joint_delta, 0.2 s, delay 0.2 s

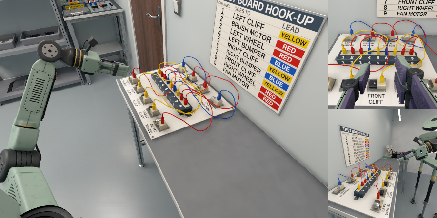R joints -99 76 44 87 75 81 29, 635 446 212, 85 -24 -47, -27 -96 1, 38. Torso joints 584. Base. Camera 337 -190 593, 46 59 -66, 77 -64 -4

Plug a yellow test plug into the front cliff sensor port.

done
